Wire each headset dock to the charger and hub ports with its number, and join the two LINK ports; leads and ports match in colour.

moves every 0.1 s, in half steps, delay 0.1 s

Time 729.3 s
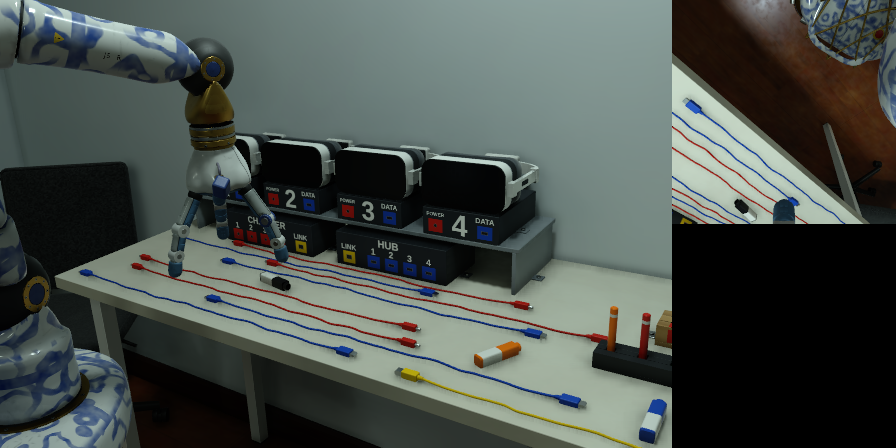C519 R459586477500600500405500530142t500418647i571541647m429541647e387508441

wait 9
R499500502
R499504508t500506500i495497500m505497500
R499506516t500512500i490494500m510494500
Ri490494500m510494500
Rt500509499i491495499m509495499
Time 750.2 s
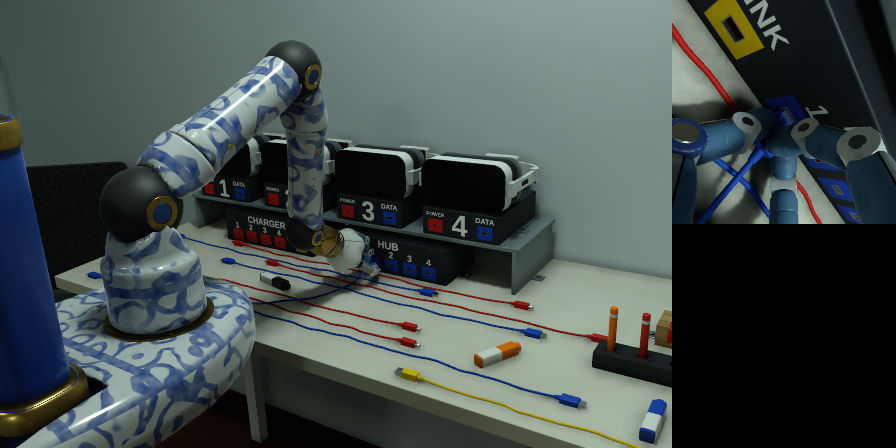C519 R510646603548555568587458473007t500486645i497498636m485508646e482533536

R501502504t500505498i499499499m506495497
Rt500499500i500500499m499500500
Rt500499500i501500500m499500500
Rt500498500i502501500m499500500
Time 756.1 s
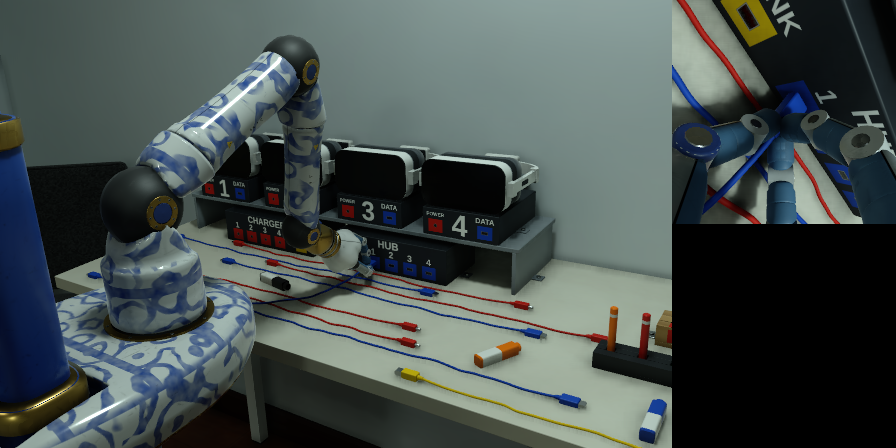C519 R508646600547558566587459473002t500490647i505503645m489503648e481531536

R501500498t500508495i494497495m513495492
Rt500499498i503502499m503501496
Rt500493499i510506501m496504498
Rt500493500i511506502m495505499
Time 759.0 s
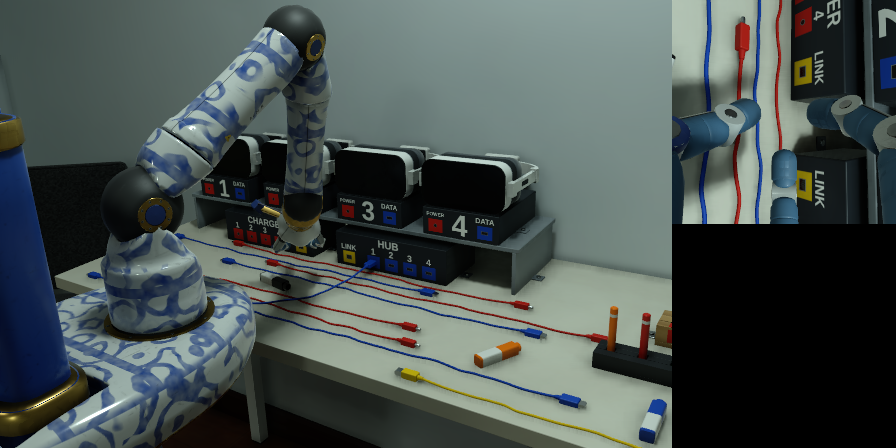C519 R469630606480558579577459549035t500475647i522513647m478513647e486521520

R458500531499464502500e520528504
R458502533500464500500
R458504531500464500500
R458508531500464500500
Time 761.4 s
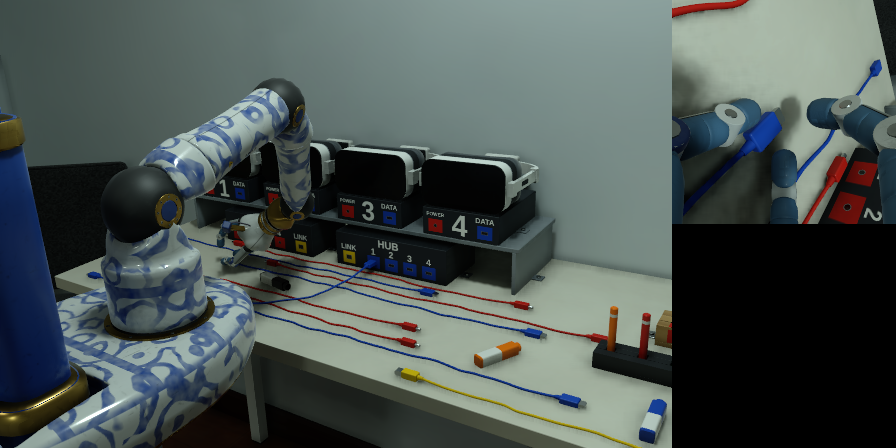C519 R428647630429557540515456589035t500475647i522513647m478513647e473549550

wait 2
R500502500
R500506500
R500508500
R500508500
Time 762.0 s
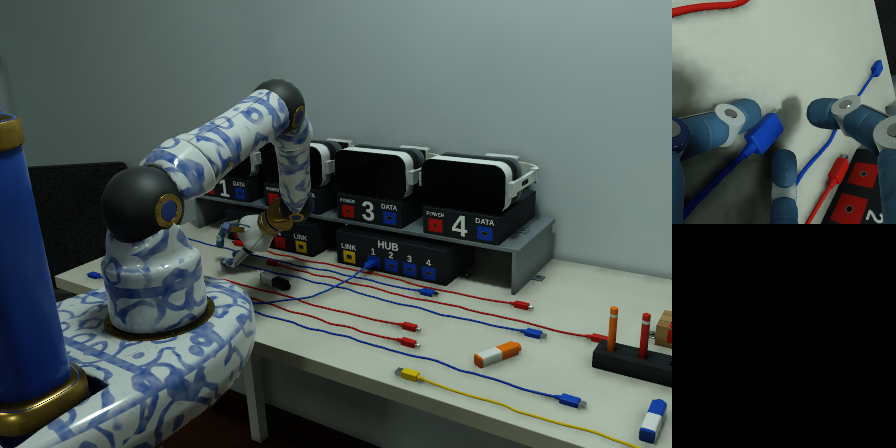C519 R428648630429557540515456589035t500475647i522513647m478513647e473550551

R501508498
R500498500
hold
hold
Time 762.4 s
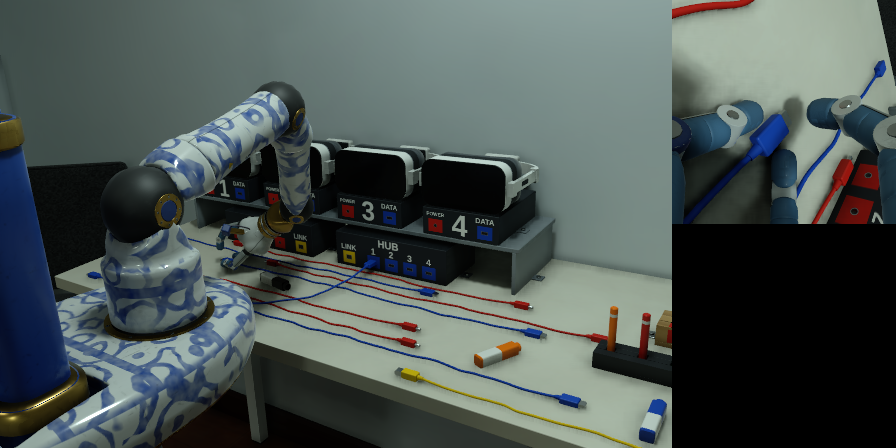C519 R427648630429557540515456589035t500475646i522513647m478513647e473550551

hold
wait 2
R503504499t500503500i497498500m503498500
R503508499t500509500i492496500m508495500
R502510501t500512500i490494500m510494500
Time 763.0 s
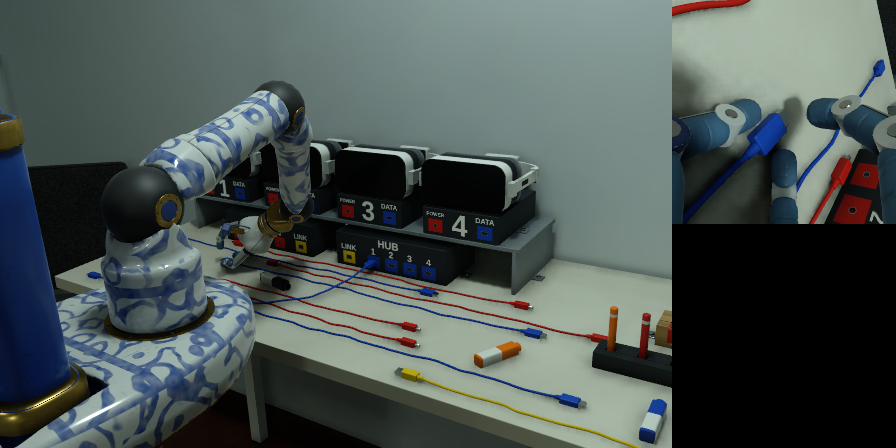C519 R428649630429557540515456589032t500477646i521512647m479512647e473551551

R499508502t500506501i494497500m506497500
R500506500t500502499i495497497m505497497
Rt500504497i492495495m510492494
Rt500506496i489494493m513489491
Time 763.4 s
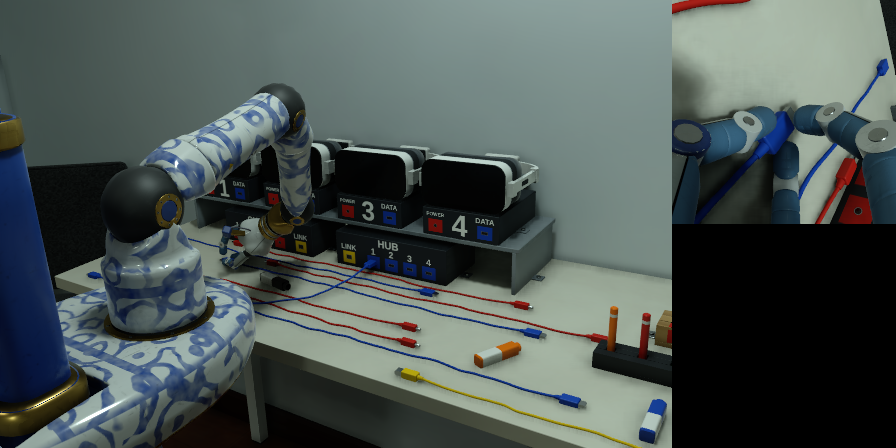C519 R428650630428557540515456589016t500486646i512507645m485511647e473551551

hold
R502498501t500508497i494496497m512489493
R502490501i497498499m510488494
R500482500t500507497i501500501m507489495
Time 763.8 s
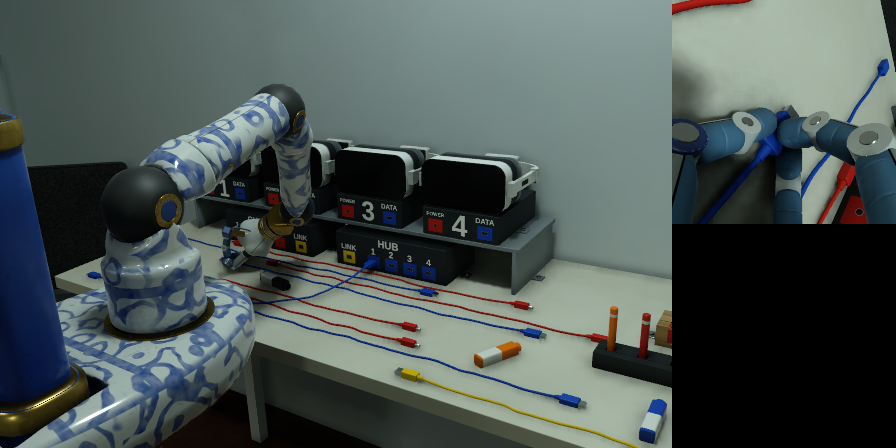C519 R428649630429557540515456589007t500485646i503502640m489511645e473551551

R498480499t500505498i505503503m501491498
R500486500t500504498i507504504m499492499
R500494500
hold
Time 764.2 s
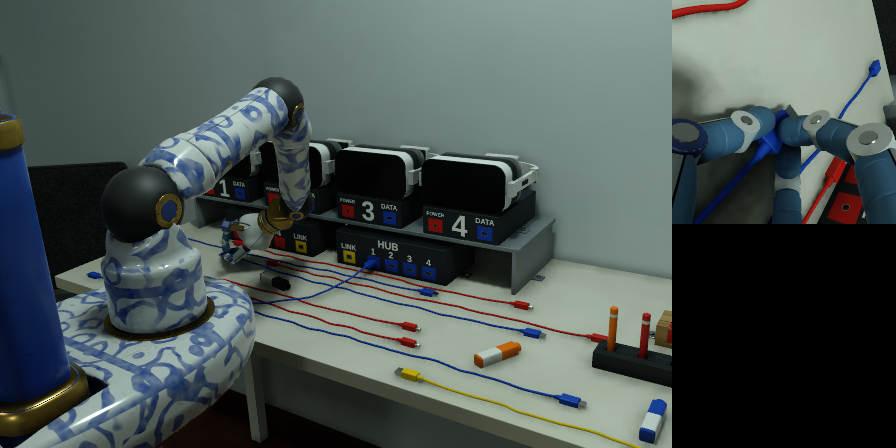C519 R428646630429557541515456589011t500484646i507504643m486510646e472548550

Rm504493497
R501496498i499500499m506493496
R503472499502504501500t500505498i498499499m507492496
R505446497502510501500
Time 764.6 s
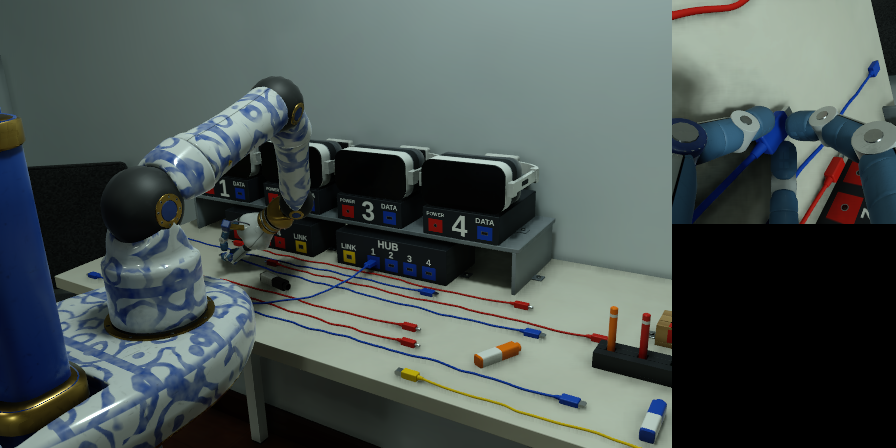C519 R428645630429557541516456588013t500484646i508505643m485509647e473546549

R509444492500520500500t500506497
R515454486499530502500e531450456
R521462482501534503500
R528468480501534503500
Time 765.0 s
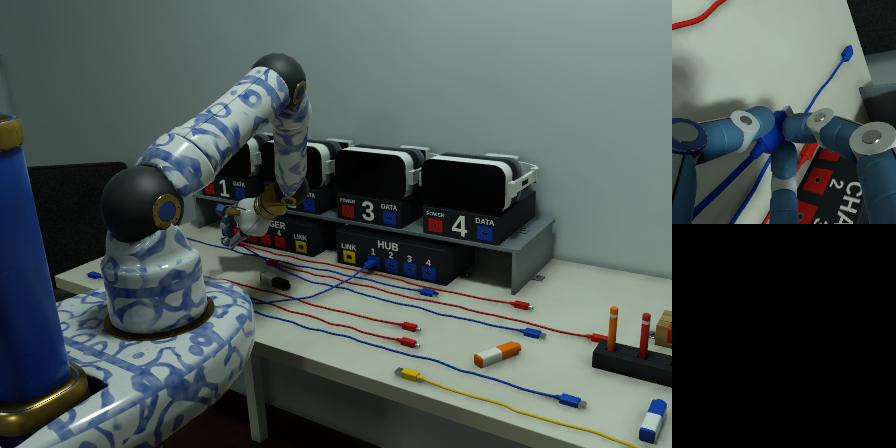C519 R431634628437556553532456584011t500485646i507504643m485509647e479535540

R530474478501534503500
R533480475501534503500
R535486471499536502500
R532492473499536502500
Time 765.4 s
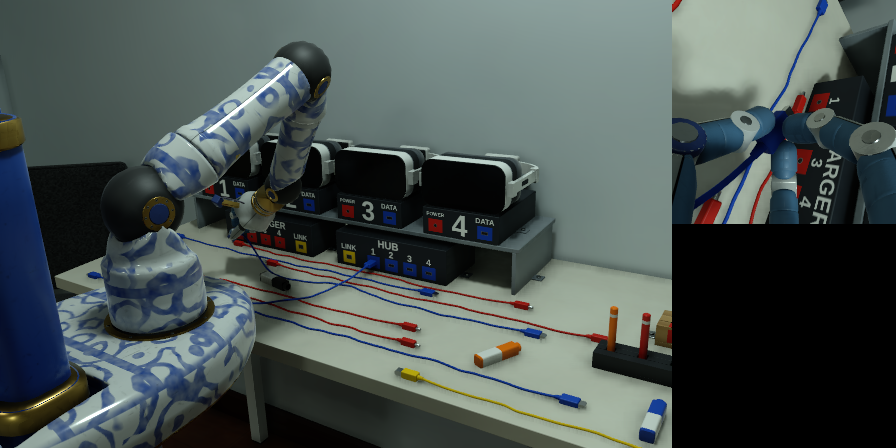C519 R438629623452555569553456572011t500485646i507504643m485509647e487531529

R533494475501536503500
R539494477501536503500t500507497i499499499m508492495
R542496476501538503500t500508496i497498498m510491494
R537496476502538501500t500510496i495497497m512489493
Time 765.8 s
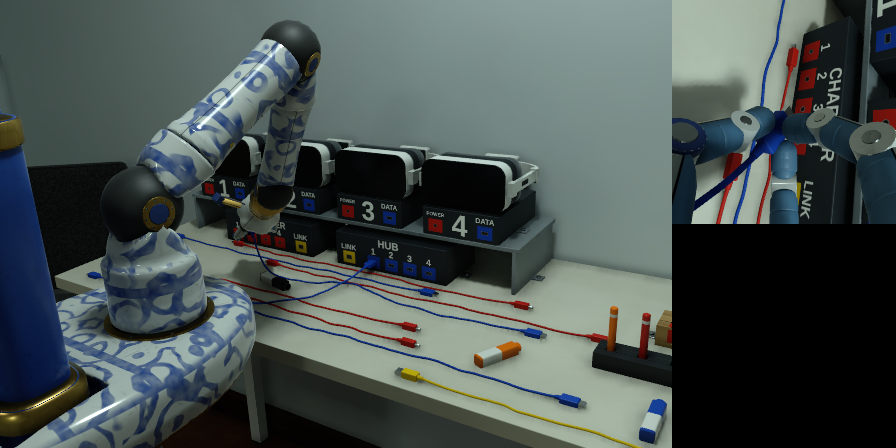C519 R447627618471554579571457555011t500485646i507504642m485509647e479522530

R537498476500536500500t500511495i494497497m513488492
R538498474500536500500t500512494i494497496m514487490
R537498476502538501500t500513493i494497496m515485489
R537500478502538501500
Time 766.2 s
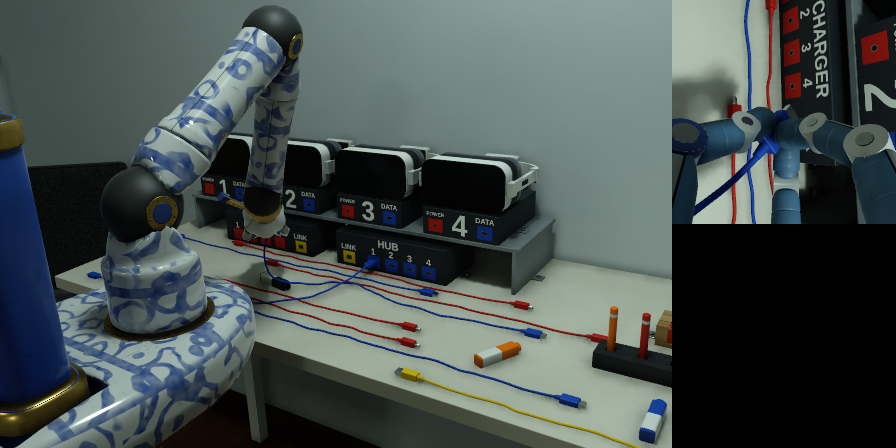C519 R456627613494553584584457533005t500486645i500500639m487510646e473518531

R538500481502536501500i498499499m513484490
R540500481502536501500m513483490
R542500482502536501500
R545500483502536501500
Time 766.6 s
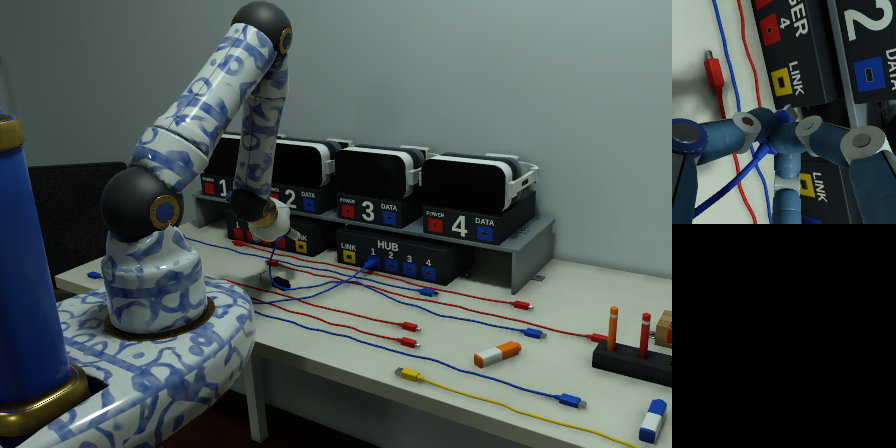C519 R465627608517552584590457509005t500486645i499500638m487510646e470517533

R560500477500526500500
R576500466500514500500
R588502455t501509496i504502503m507485494
R592504450501502498500
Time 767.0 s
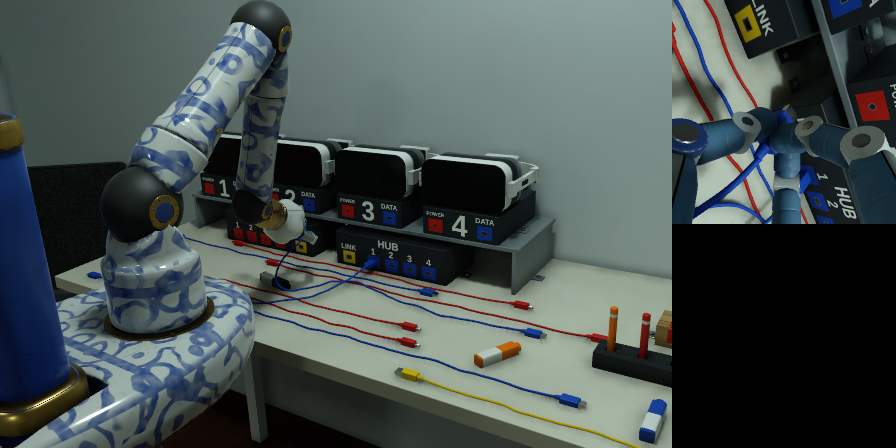C519 R480627602530552580590457494005t500486645i499500638m487510646e475516528

R587508446i503502502
R582516441t501506497i506503503m505491496
R577530439
R572544446i504502502
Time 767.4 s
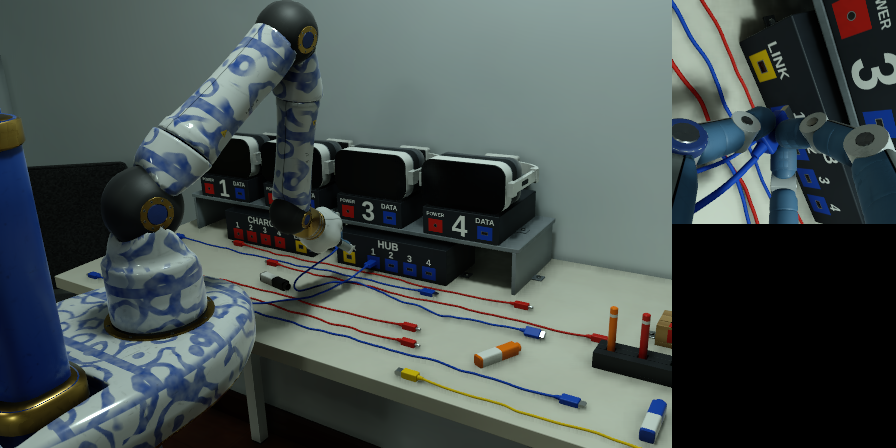C519 R499630590531551580590456494009t500485646i504502641m485508647e486519518

R569556468
R565558494
R553552519i499500500m508491495
R536538531t501507496i497498498m510489493
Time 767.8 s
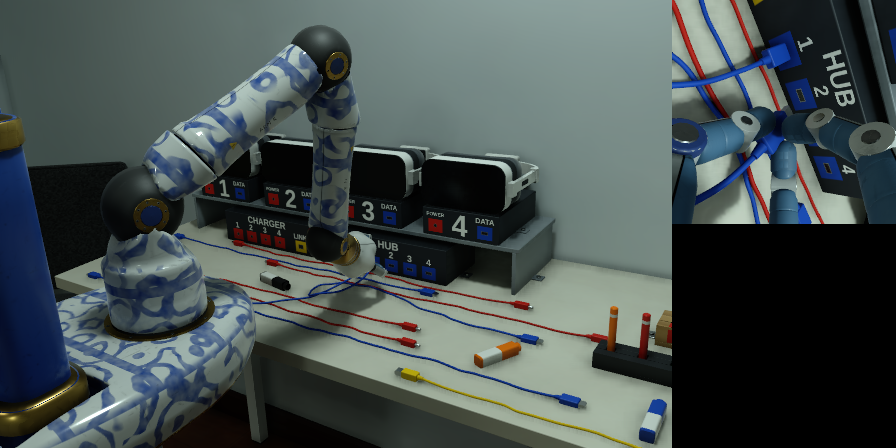C519 R513642585530551580590456494011t500485646i507504642m485509647e496531516

R518520523t501509496i495497497m512488492
R506504508t501510495i494497496m513487491
Rt501509496i498499499m511488493
Rt500506498i504502503m506491496
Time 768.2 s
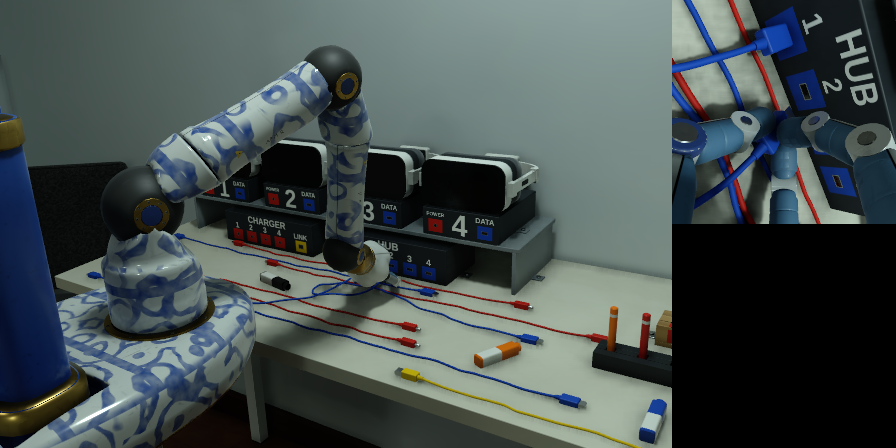C519 R517646588530551580590456494007t500485645i502501640m485508646e497534517

R499500502
R500500506499498502500
R502498513
R503498516499498502500
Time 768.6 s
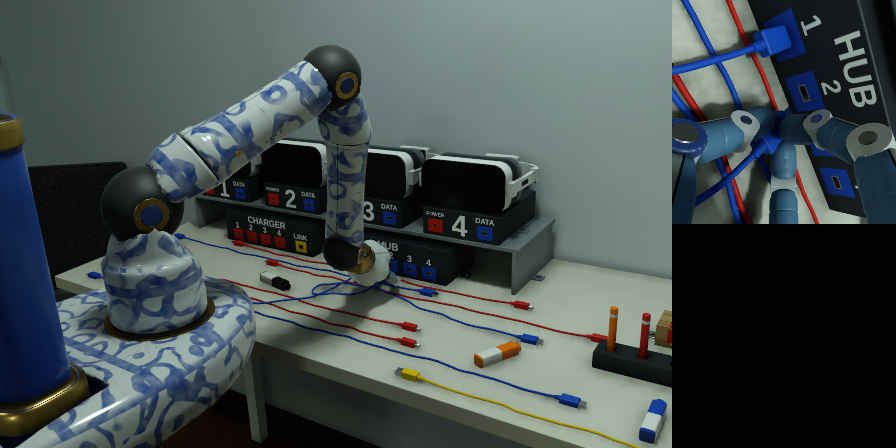C519 R517646589529552580590457495011t500484646i506503643m485508647e497534518

R503498516499496502500
R503498516499496502500
R504498514499496502500
R505498510
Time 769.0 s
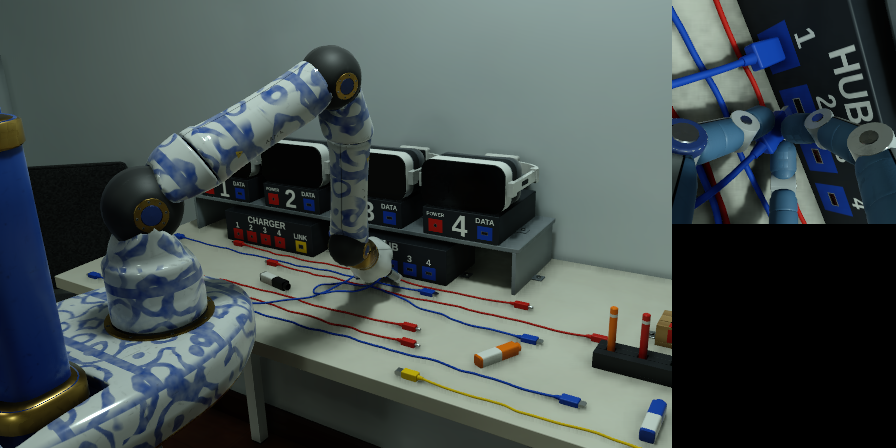C519 R518645593527553581591458497011t500484646i506503643m485508647e497534518

R506498506
R509500505
R510500503
R510498503
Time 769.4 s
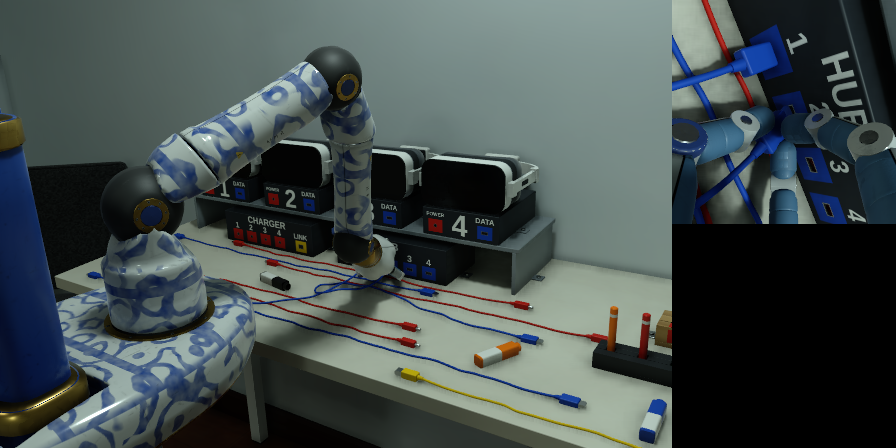C519 R519645594526553581591459498011t500484646i506503643m485508647e498535517

R509498505500502500500i499500499m507491495
R504500508500512500500t501508496i497499498m509490494
R497502510500524500500t501510495i496498497m511489493
R494502511501528498500t501512494i495497496m512488492
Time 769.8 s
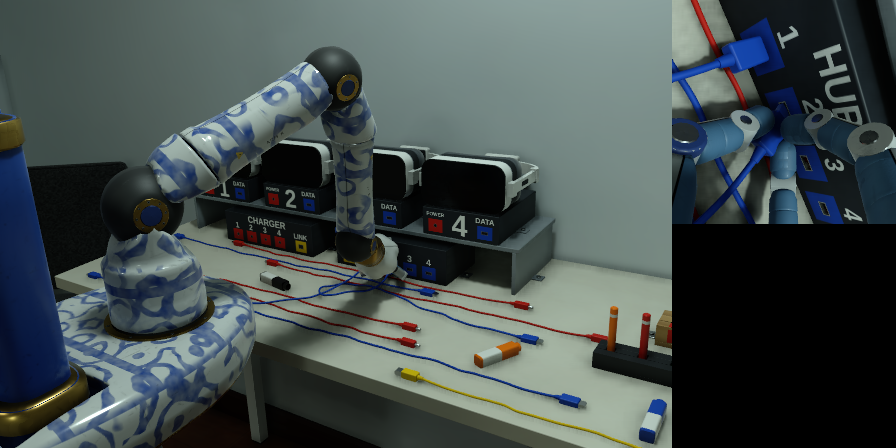C519 R520645595530553579591459493010t500484646i505503642m485508646e496534521

R496502511501528498500t501513494i494497496m514487491
R496504513500530500500t501514493i494497496m515486489
R496504513500530500500i496498498m515486490
Ri498499499m514485490
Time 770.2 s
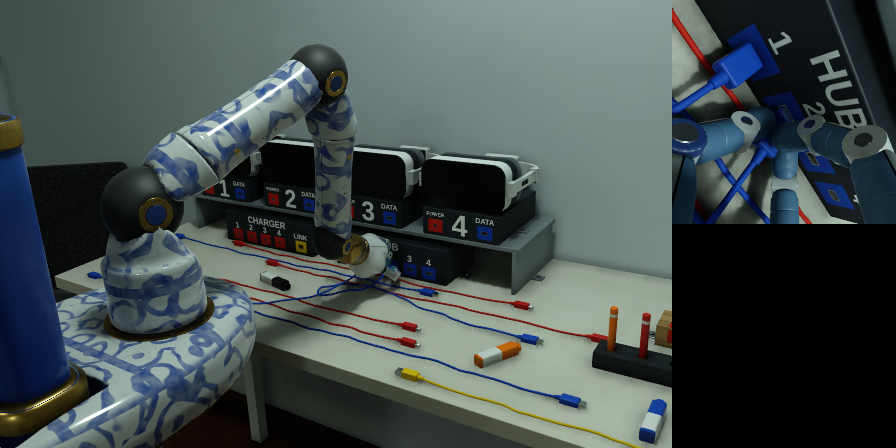C519 R519646596546553571587459474006t500486645i499500638m486509646e490534529

R504500508501506498500i499499500
R504500508
hold
hold
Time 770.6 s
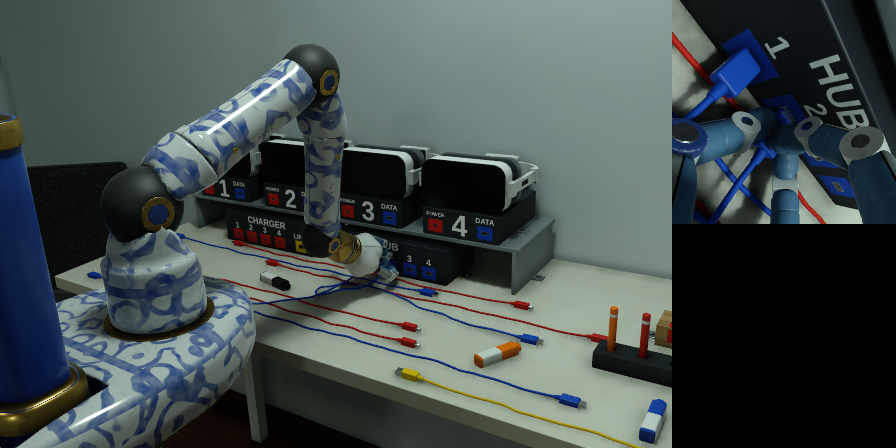C519 R519646596550553568586458469006t500486645i498500638m486509646e489534530

hold
Rt501515492i496497497m517482487
R505500510500500500500t501517491i494496495m519481485
R507500511m520481485
R508500513
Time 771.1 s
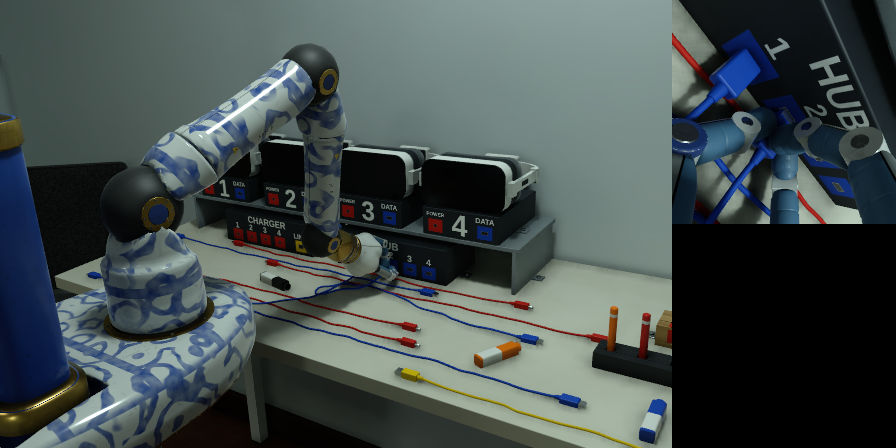C519 R519646597550553568586459469006t500486645i498499637m486509645e489534530

hold
hold
hold
R504502508
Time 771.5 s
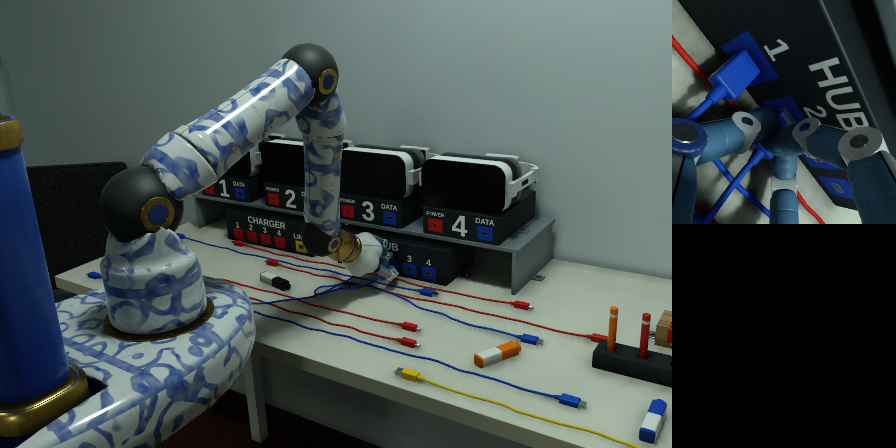C519 R519646597550554568586459469007t500485645i497499636m486508645e488534530

R501502503t500514493i497498498m516487490
Rt500505498i499499499m505495497
Rt500499500i501500500m499500500
Rt500499500i502501500m499500500
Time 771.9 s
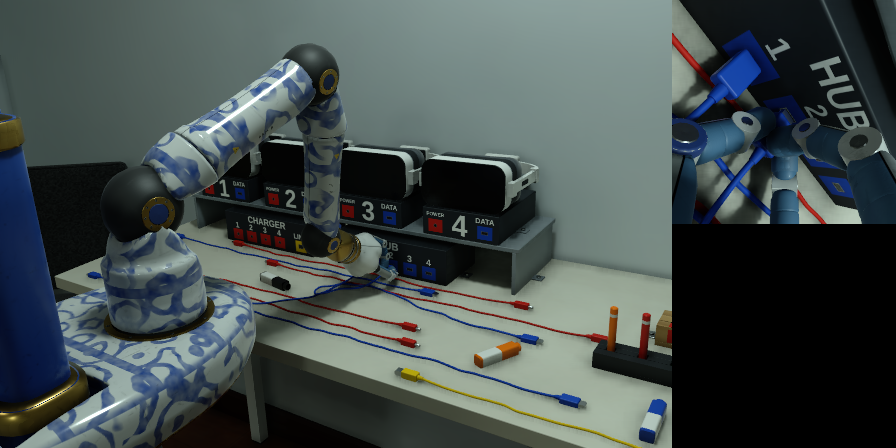C519 R519646597550553568586458469008t500485646i497499636m485509646e489534530

Rt500498500i503501501m499500500
Rt500498500i503502501m498500500
Rt500496500i503502501m497501500
hold
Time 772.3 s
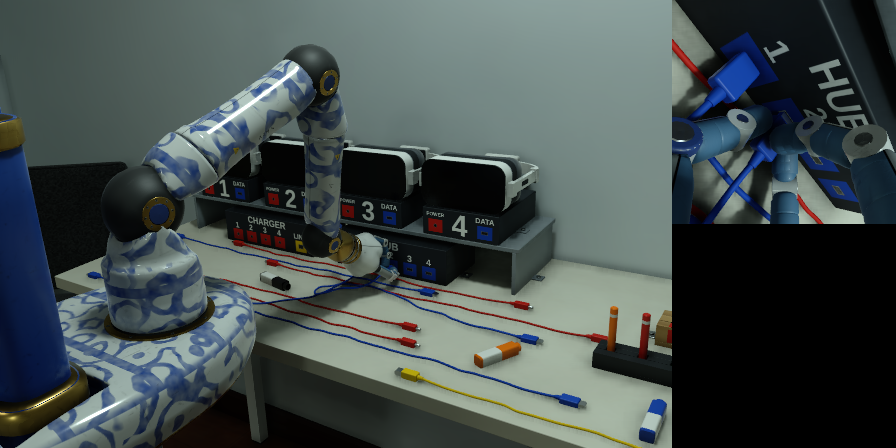C519 R519646597550553568586458469010t500482646i500500637m483510646e489534530

Rt500499500
Rt500499500i509505505
Ri513507507
R499498496t500498501i514508508
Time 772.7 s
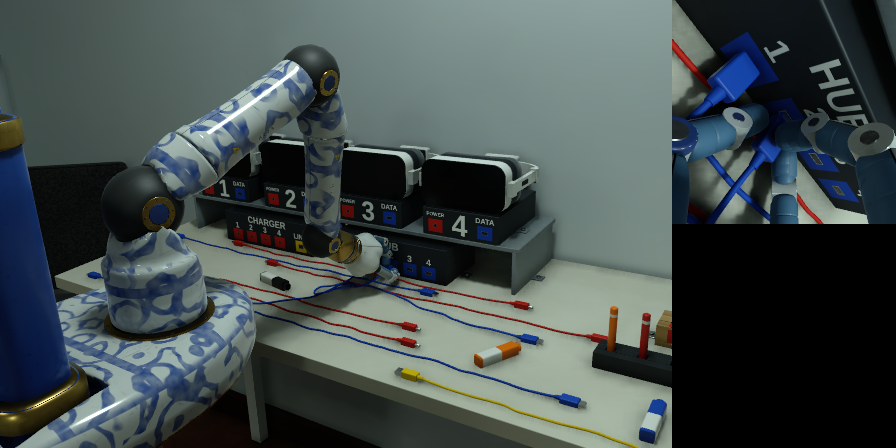C519 R519646597550553568586458469017t500480646i507504641m481511646e489534530

R498498493t500498501i511506506
R494500487i507504503
R489500482497498501500
R486498479495498503500i503502501
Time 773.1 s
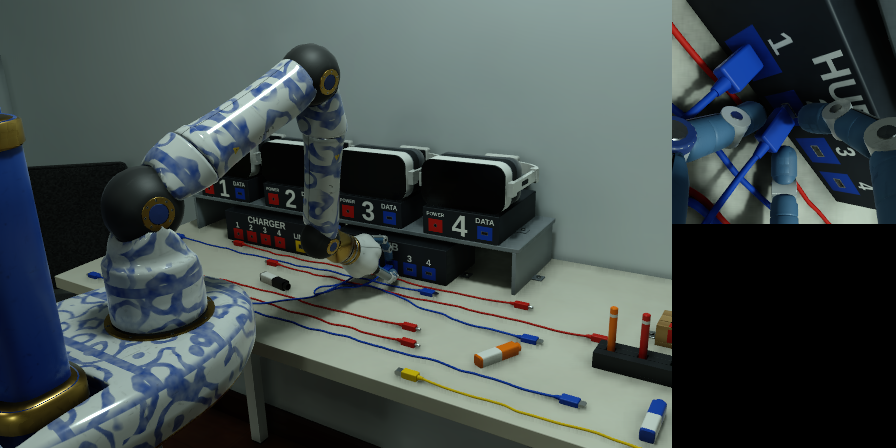C519 R518646594550554568586458470027t500478647i518510646m481511646e489533529

R485498480495498503500
R485500480
R489498482497498501500
R493498489
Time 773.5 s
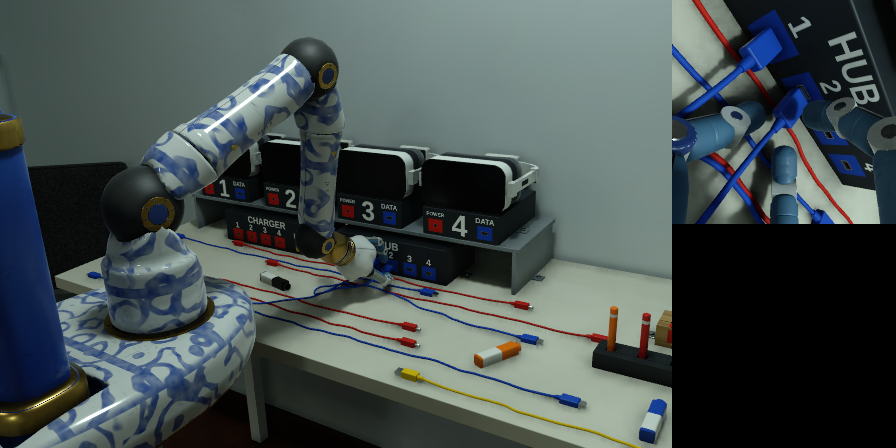C519 R515646590548556567587459472028t500478647i519511647m481511646e488531528

hold
hold
hold
R503504503498500499500t500503500i497498500m501499501
R508508509497500501500t500503499i497498498m502499499
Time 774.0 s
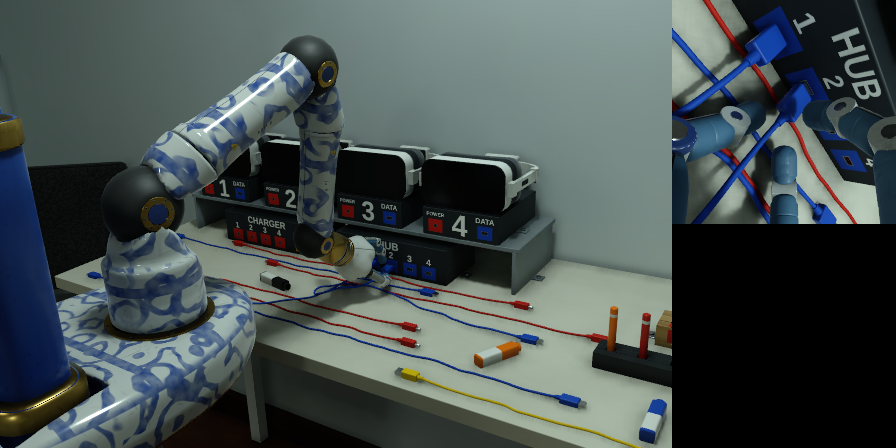C519 R515646590548556567587459473028t500478647i519511647m481511646e488531528

R509510511t500506497i492495496m507496497
R510508509t500501500i498499500m501499500
R504504506t500504499i495497499m505497499
Rt500506498i492496497m508495497
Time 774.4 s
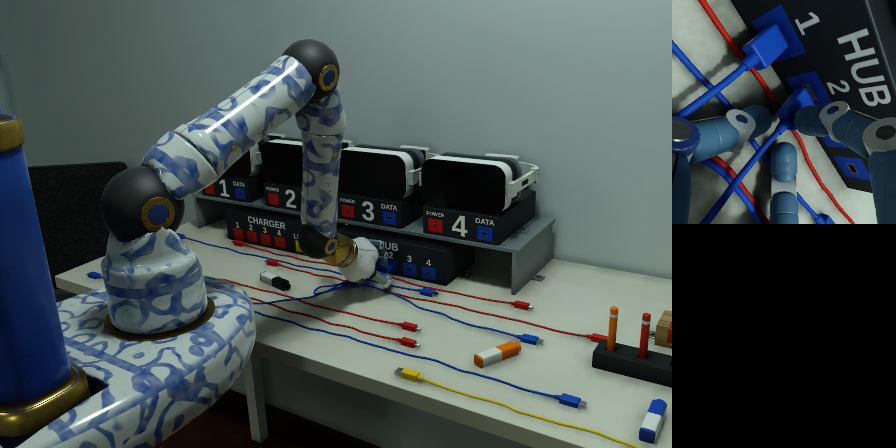C519 R516648592548557567587459473019t500482645i514508645m485509645e489533529

R500500500t500499501i502501501m499501501
Rt500499502i502501502m499501502
Rt500500502i501501503m499501503
Rt500503501m502499501
